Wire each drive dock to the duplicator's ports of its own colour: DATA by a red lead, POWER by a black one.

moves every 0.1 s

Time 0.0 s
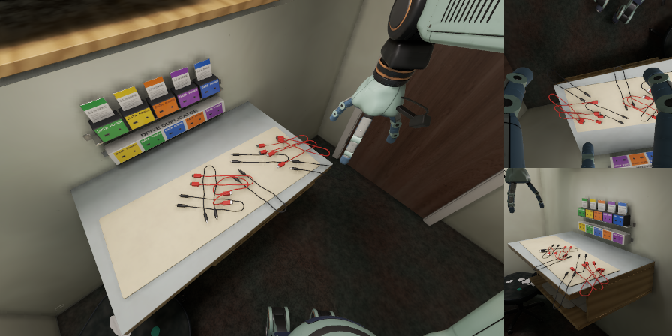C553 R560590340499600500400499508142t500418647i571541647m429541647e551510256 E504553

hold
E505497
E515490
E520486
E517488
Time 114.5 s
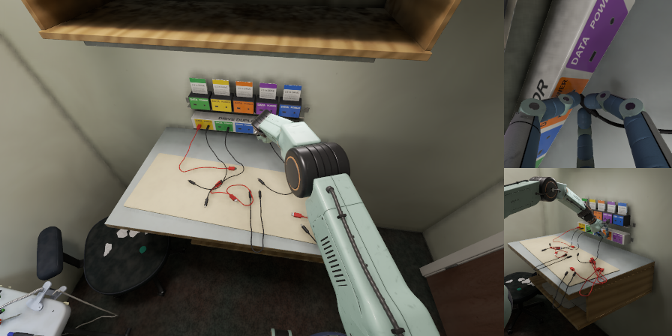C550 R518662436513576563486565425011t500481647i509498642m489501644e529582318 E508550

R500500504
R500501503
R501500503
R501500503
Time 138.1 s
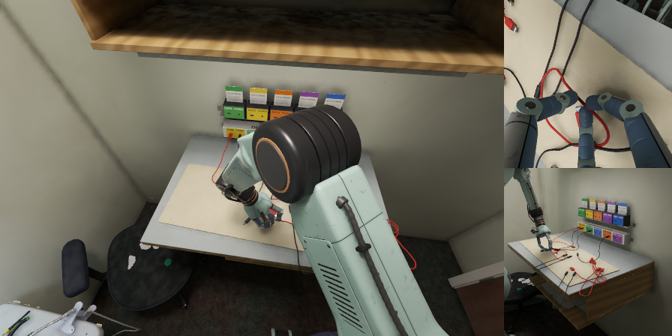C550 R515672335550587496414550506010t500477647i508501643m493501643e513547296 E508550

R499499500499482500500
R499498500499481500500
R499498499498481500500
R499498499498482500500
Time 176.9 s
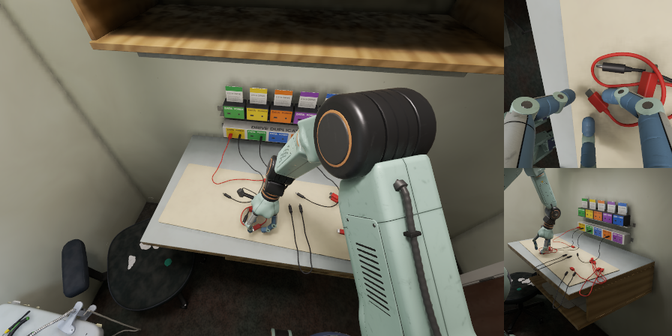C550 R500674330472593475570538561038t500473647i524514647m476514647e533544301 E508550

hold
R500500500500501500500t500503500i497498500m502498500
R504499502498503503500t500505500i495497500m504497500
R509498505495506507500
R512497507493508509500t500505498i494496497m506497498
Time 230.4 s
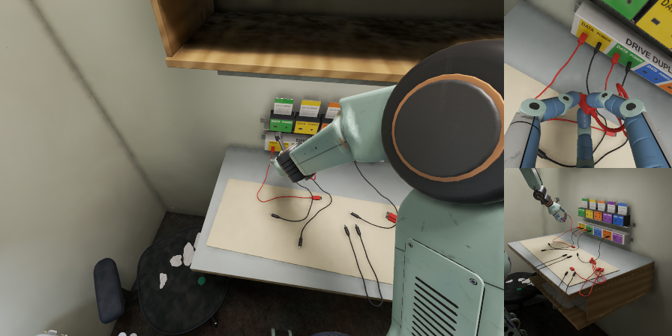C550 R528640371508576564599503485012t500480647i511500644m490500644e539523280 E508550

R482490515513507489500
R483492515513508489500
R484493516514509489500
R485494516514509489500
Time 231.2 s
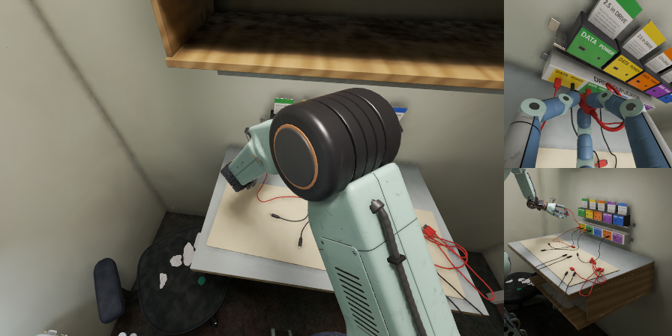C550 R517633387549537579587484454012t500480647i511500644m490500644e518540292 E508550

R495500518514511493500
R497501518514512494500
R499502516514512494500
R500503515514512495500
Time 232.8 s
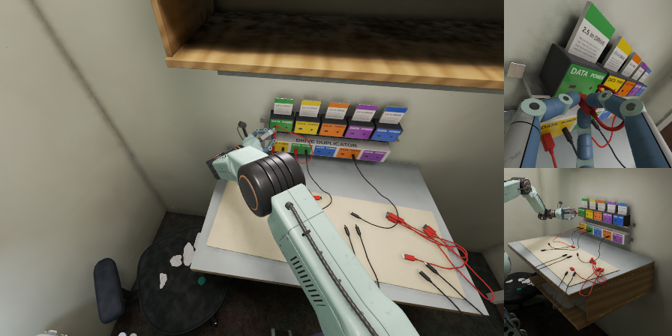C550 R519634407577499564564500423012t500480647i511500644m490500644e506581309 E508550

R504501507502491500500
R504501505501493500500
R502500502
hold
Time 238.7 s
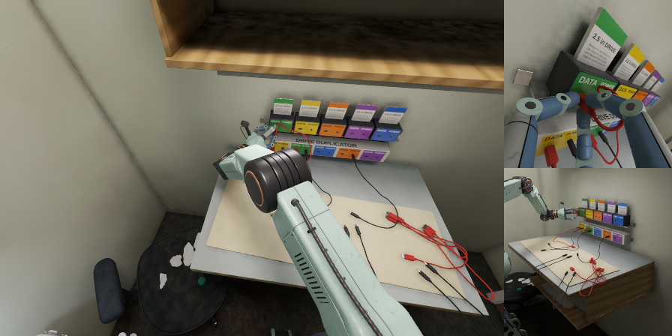C550 R520635412570497571571500430012t500479645i510499644m489499643e509580310 E508550

R498500505
R498500505
R498500505
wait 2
Rt500499503i510506499m490506499
Rt500500503
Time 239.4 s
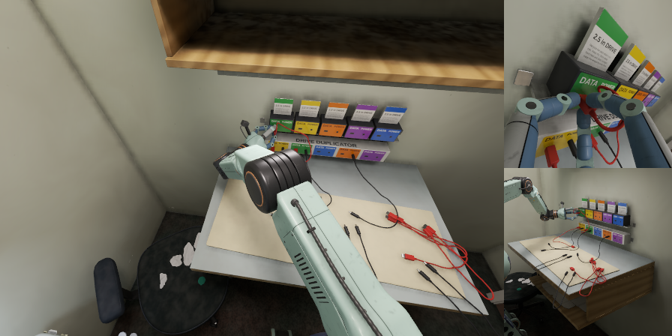C550 R520635412570497571571500430012t500481645i511501643m488501643e509581311 E508550

Ri510505498m490505498
Rt500494504i511505500m490505500
Rt500489504i505502501m496502501
Rt500484503i501501501m499500501
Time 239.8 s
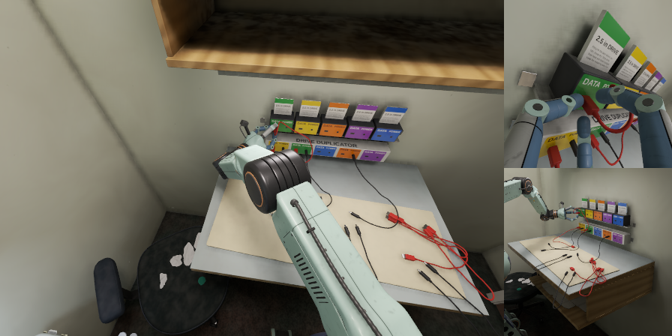C550 R519635413570497571571500430027t500485646i523507642m477507642e509581311 E508550

Rt500480503i498499501
Rt500477502
Rt500476503m501500500
Rt500476505
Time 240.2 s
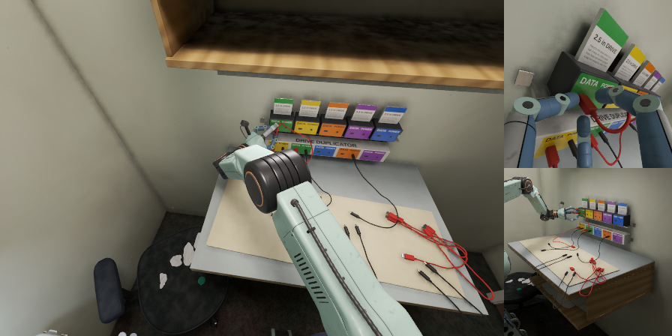C550 R520634412570497571571500430029t500478643i522506643m478506642e509581311 E508550

Rt500479508
Rt500487508
R499500505t500500502i499506503m500506504
R498500502t500500501
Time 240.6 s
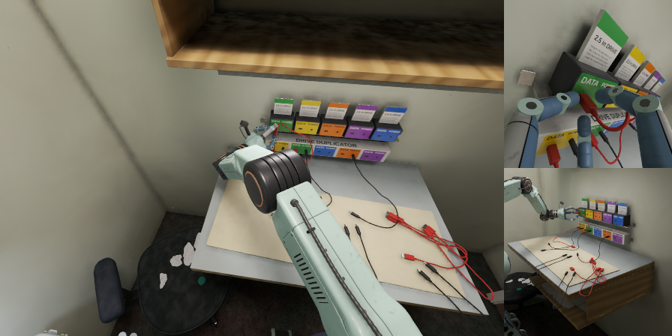C550 R519634412570497571571500430028t500480646i521507644m478508643e509580311 E508550

R495500497i498504503m501504503
R489500489i497500501m503500501
R483500481t500500501i499500500m501500500
R481500471t500506498i494497497m506497497
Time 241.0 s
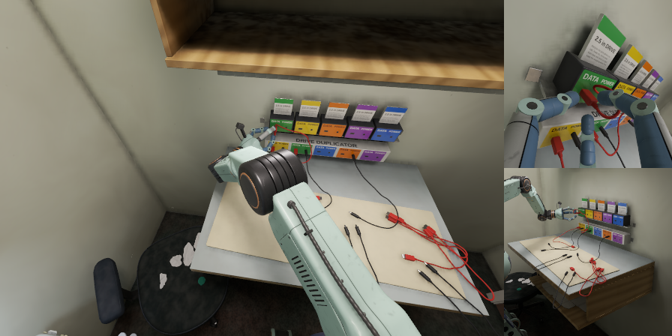C550 R515635407570497571571500430029t500479647i519511647m479511646e506579308 E508550

R481501463t500500499i499500500m502499500
R483501457t500498500
R487500457
R493500473
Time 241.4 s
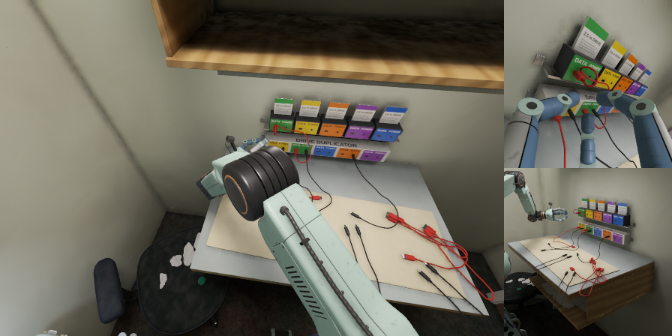C550 R508635390570497572572500430026t500479646i518511646m481510646e500571302 E508550

hold
R500500500
hold
R501499500500500502500t500504500i496497500m504498500
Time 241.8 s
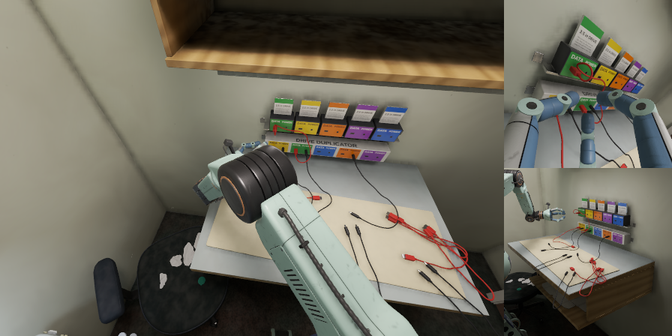C550 R507635388570497571571500430027t500479646i518511646m481510646e499570301 E508550

R506497499503498508500
R511494498506497514500t500504500i496497500m504498500
R514493498507496516500t500503499i496498498m504498498
R514493498508496517500t500511495i486492492m514492492
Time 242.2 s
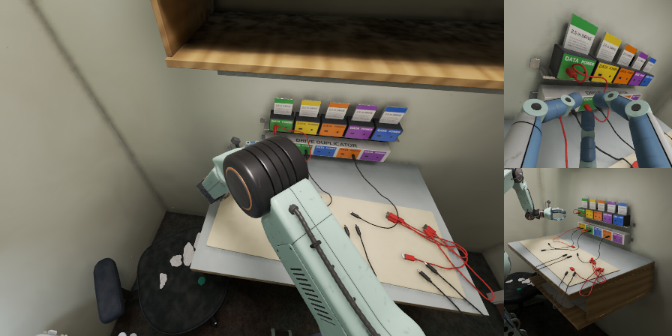C550 R511633387567503574573518434016t500483646i513508646m486508646e503562300 E508550

R513493498507496518500t500503499i496498498m504498498
R513493498506496518500t500507497i490494495m509495495
R514493498506496518500t500494503i506504504m494504504
R514493499506496517500t500501500i498499500m502499500
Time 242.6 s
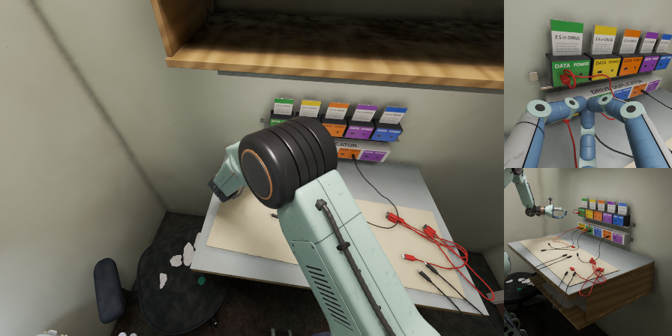C550 R516630387560512579568544441002t500489644i507503643m492504643e509552298 E508550

R514493499506496518500t500495503i507504504m494504504
R514493499506496518500
R514493499506496518500
R515494500505497518500
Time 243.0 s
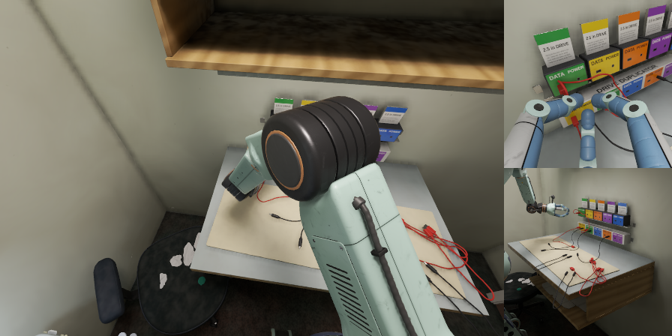C550 R522627386551519584557566451014t500485647i513507647m487507646e517543294 E508550

R515494502504496518500
R514494504504496518500
R514495505505496519500
R513496507504496518500
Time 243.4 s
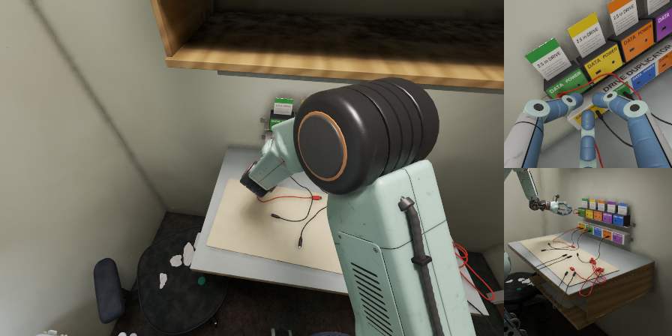C550 R528625388540525588538583459015t500484647i513507647m486508647e525536292 E508550

R512497509504496518500
R511498510503496519500
R509499512503496519500
R508500513503496519500
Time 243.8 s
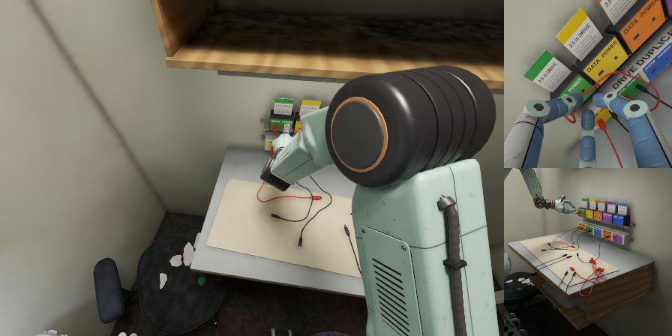C550 R532624392527530592516593465015t500484647i513507647m486508647e533533291 E508550

R507501514503495518500
R508501516503496517500
R509503523501497511500
R509505530500499504500
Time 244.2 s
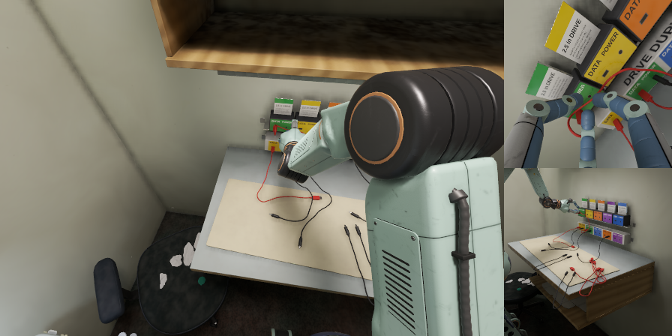C550 R535625400515531594496595469015t500484647i513507647m486508647e538534294 E508550

R507505527
R504504521
R502501511
hold
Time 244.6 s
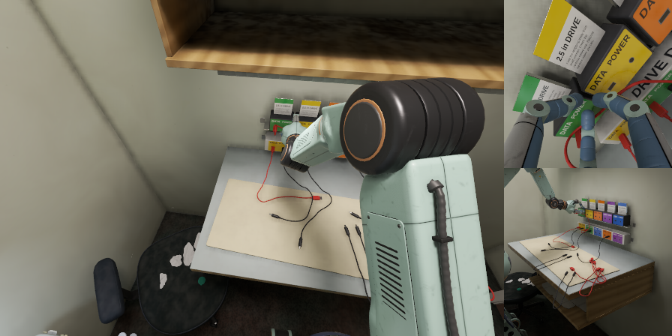C550 R538627409515531594495595469015t500484647i513507647m486508647e539539298 E508550

hold
hold
R500505500
R500510500
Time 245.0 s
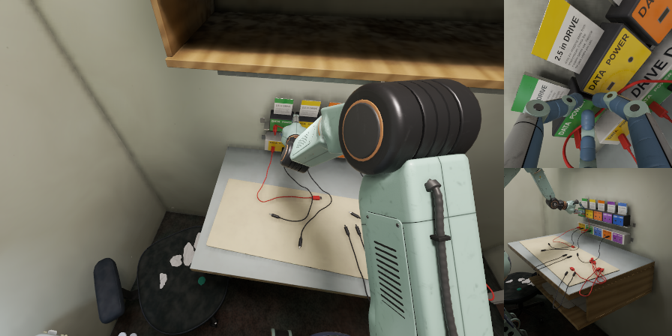C550 R538628409515531594495595469015t500484647i513507647m486508647e539539298 E508550

R500512500
R499512500
R500511500
R500512500
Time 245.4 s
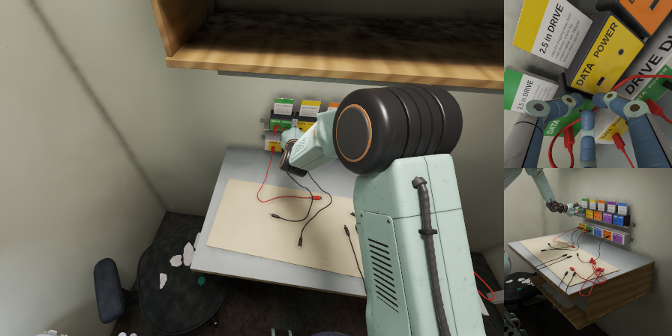C550 R538633409515531594496595469015t500484647i513507647m486508647e539542301 E508550

R500512500
R500512500
R500511500
R500512500
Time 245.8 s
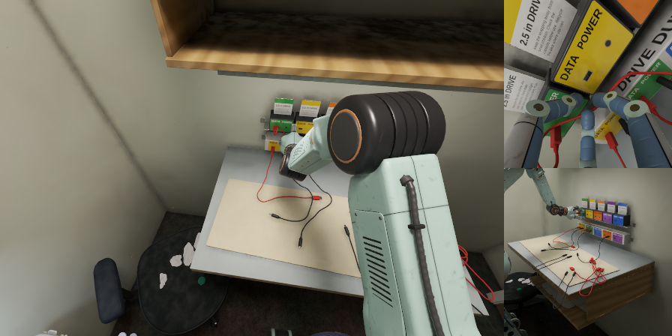C550 R538638409515531594496595469015t500484647i513507647m486508647e539546303 E508550

R500512500
R500511500
R500506500
hold
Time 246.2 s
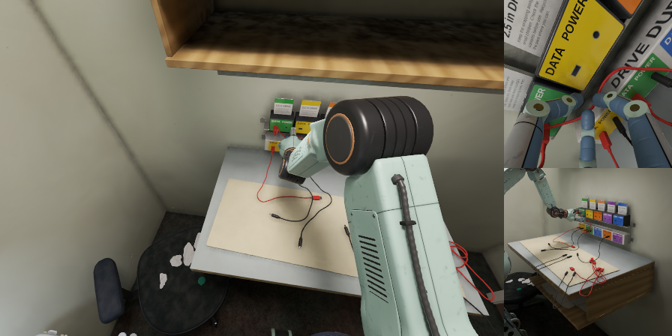C550 R538642409515531594496595469015t500484647i513507647m486508647e538549305 E508550

R500500500
hold
Rt500496500i504503500m496502500
R500498498
R499495496i503502500m497502500
R499491493
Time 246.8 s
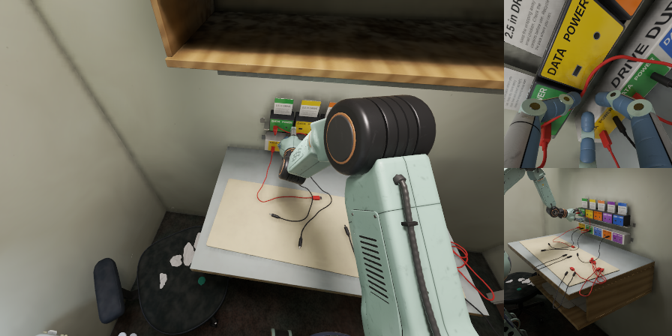C550 R537641408515531594496595469023t500481647i517510647m483509647e538548305 E508550

R498490489
R497488483
R497485478
R497486472
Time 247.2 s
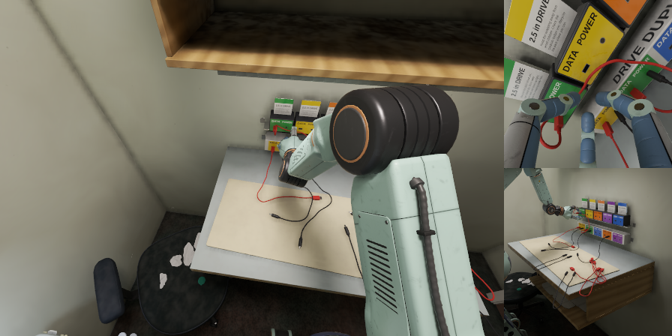C550 R536635401515531594496595469023t500480647i517510647m483510647e538541300 E508550

R496488469
R495492469
R495497473
R497499484
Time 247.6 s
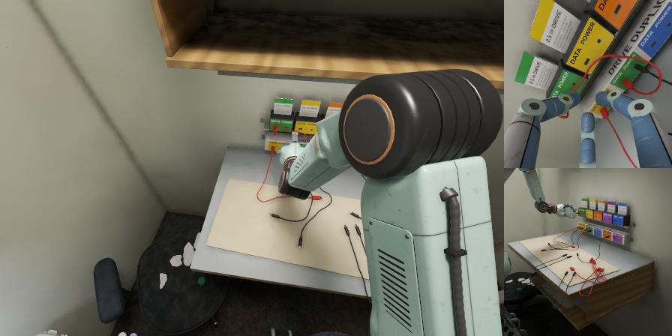C550 R534632389515531594496595469023t500480647i517510647m483510647e537534293 E508550

hold
hold
hold
hold
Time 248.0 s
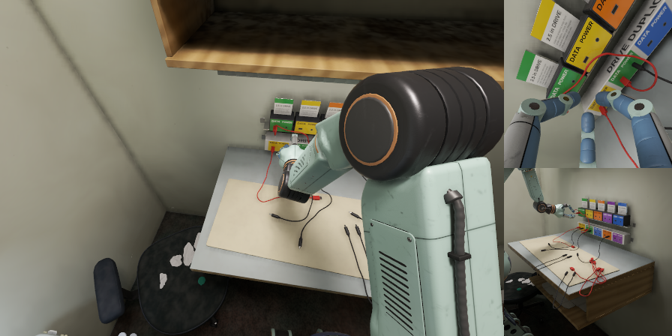C550 R534632387515531594496595469023t500480647i517510647m483510647e536534293 E508550

B500498500
B499495500
R501500500 B499491500
B499488500
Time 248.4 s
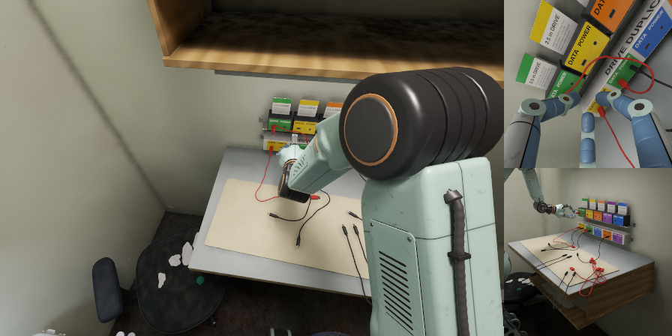C550 R534632387515531594496595469023t500480647i517510647m483510647e536534293 E508550

B499484500
B499481501
B499477501
B499474500
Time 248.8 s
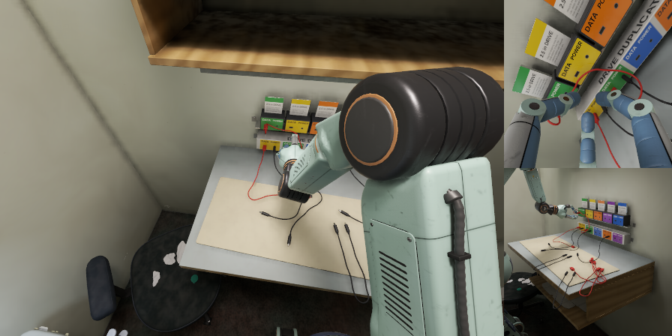C550 R534632387515531594496595469023t500480647i517510647m483510647e535534293 E508550

B499472500
B498470501
B498467501
B498465500
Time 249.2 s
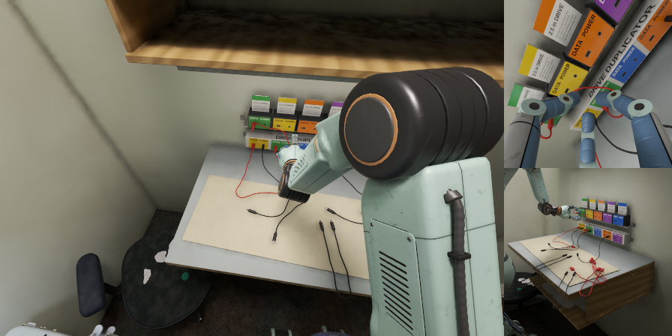C550 R534632387515531594496595469023t500480647i517510647m483510647e535534293 E508550

B498464500
B498463501
B498462501
B498462501
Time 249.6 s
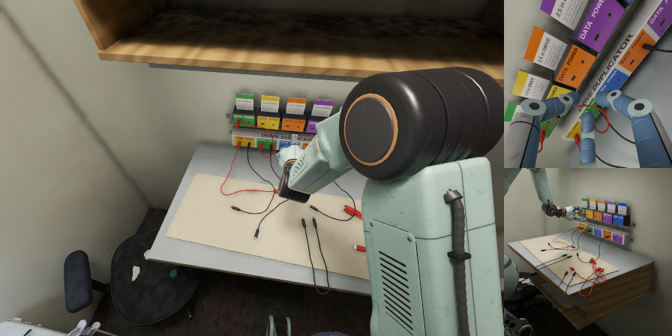C550 R534632387515531594496595469023t500480647i517510647m483510647e535534293 E508550

B497461501
B497460501
B498461500
B498463500
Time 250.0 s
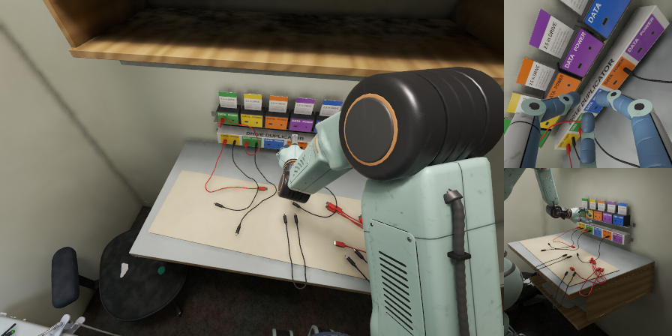C550 R534632387515531594496595469023t500480647i517510647m483510647e534534293 E508550

B498464500
B498465501
B498467501
B498469501
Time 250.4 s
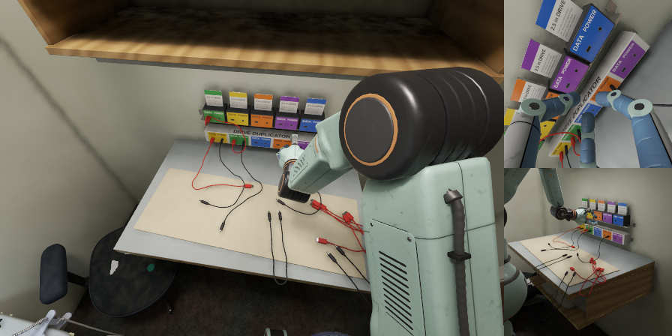C550 R534632387515531594496595469023t500480647i517510647m483510647e534534293 E508550

B498472500
B499474500
B499477500
B499480501
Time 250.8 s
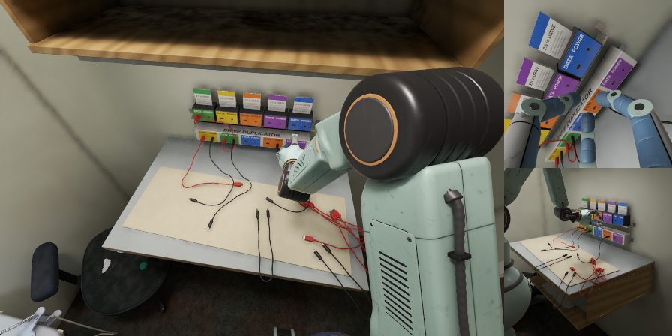C550 R534632387515531594496595469023t500480647i517510647m483510647e535534293 E508550

B499483501
B499487500
B499490500
B500494500
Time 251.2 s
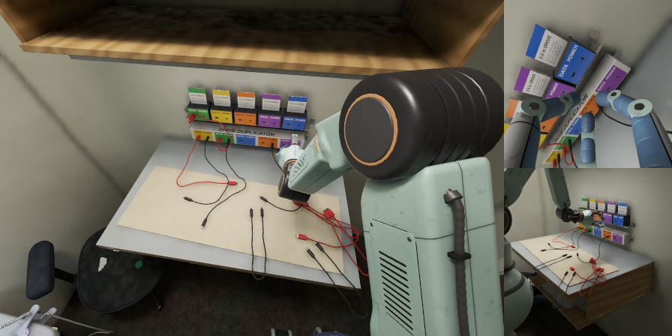C550 R534632387515531594496595469023t500480647i517510647m483510647e536534293 E508550

hold
hold
hold
hold
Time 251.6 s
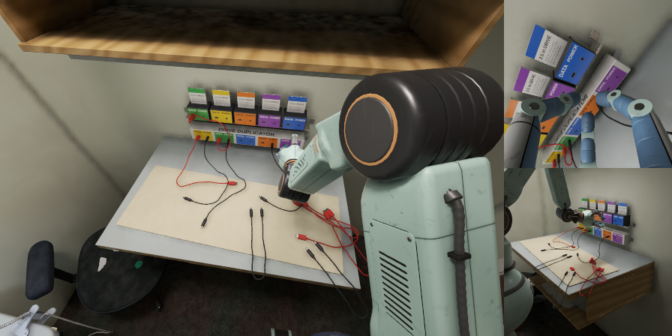C550 R534632387515531594496595469023t500480647i517510647m483510647e537534293 E508550

hold
hold
hold
R498502497497494495500m501500500
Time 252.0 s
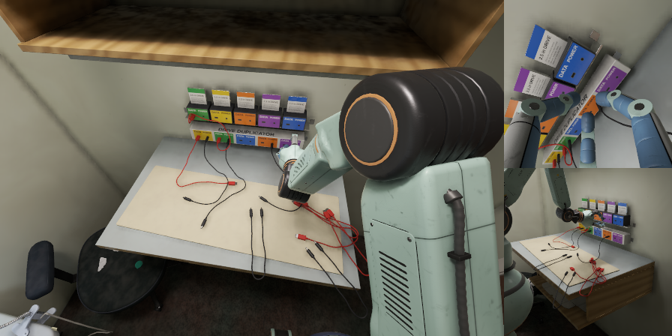C550 R534632387515531594496595469023t500480647i517510647m483510647e536534293 E508550

R497503494494489490500
R496504492493487488500
R496504492494486488500
R496504493495486488500
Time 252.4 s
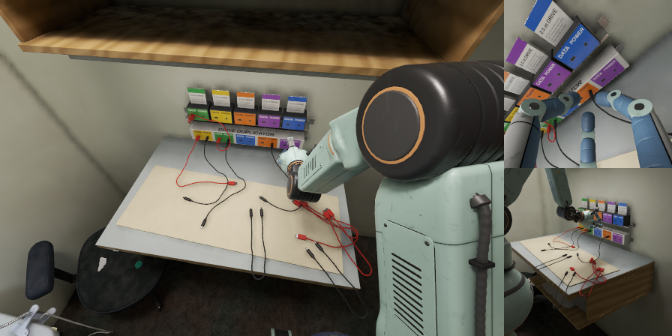C550 R532633384504538592517591462023t500480647i517510647m484510647e540531290 E508550

R496504493495486487500
R496503493495486487500
R496503493495486488500
R496504493495486488500
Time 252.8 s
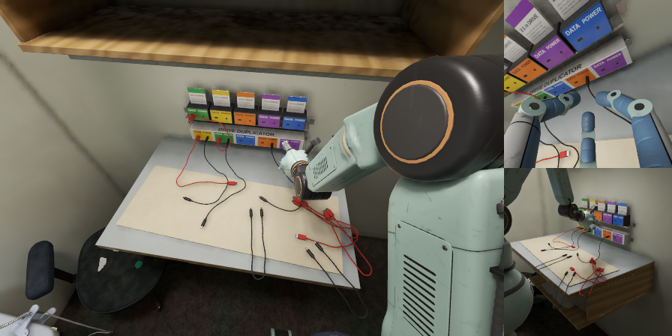C550 R530635381491546588545581462023t500480647i517510647m484510647e543529288 E508550

R496504493496486487500
R496504493497485487500
R496504494497486487500
R496503494497486487500
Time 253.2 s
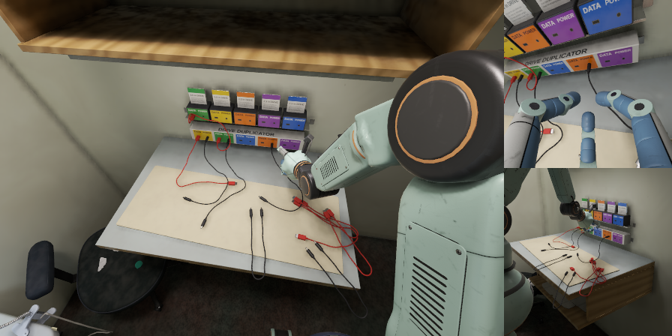C550 R527637378483553583567568470023t500480647i517510647m484510647e545527286 E508550

R496503494498486487500
R496503494498486487500
R496503494498486488500
R496503494498485487500
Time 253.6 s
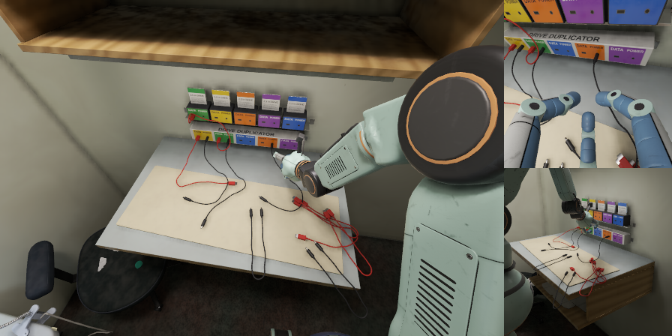C550 R525639375476559577584553485023t500480647i517510647m484510647e546526285 E508550

R496504494499485487500
R496504494499486487500
R496503494499486487500
R495503495499486487500
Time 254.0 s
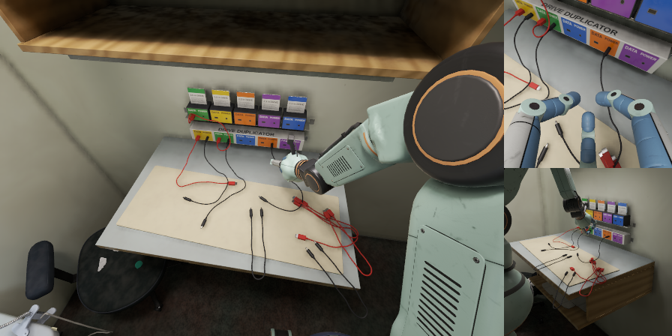C550 R524640372473565571593537501023t500480647i517510647m484510647e546525283 E508550

R496503495500486488500
R496503494500486488500
R496503494500486487500
R496503495500486487500
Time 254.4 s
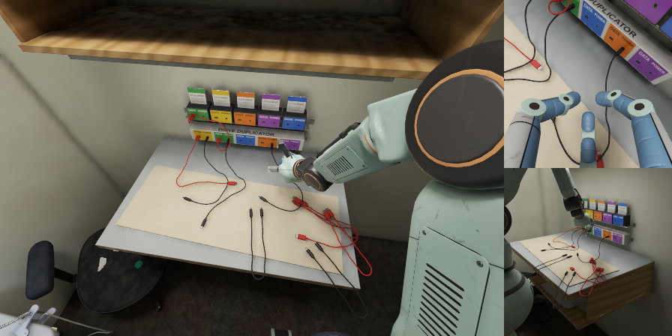C550 R522642369472571564596516524023t500480647i517510647m484510647e546525283 E508550

R496503495500485487500
R495503495500485487500
R495503494500485487500
R496503494501486488500
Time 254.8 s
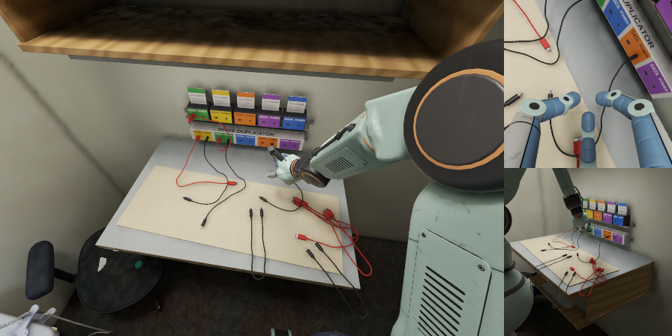C550 R520643367472577558589498545023t500480647i517510647m484510647e545524282 E508550

R496503495501486488500
R496504495501486488500
R496503495501486487500
R496503494501485487500
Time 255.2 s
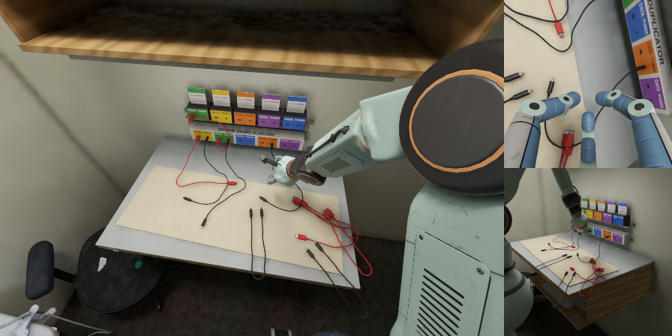C550 R518645365475581554576481563023t500480647i517510647m484510647e544524281 E508550

R496503494501485487500
R496503495502486487500
R495503495502486488500
R495504494501486488500
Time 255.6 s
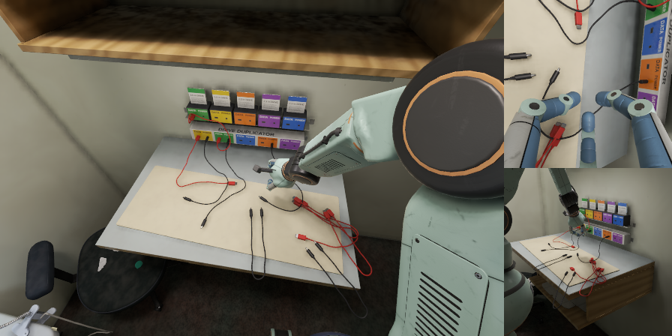C550 R516646362479584551555467577023t500480647i517510647m484510647e542524281 E508550

R496504494501485487500
R496503495501485488500
R496503495501485488500
R496503494501485488500
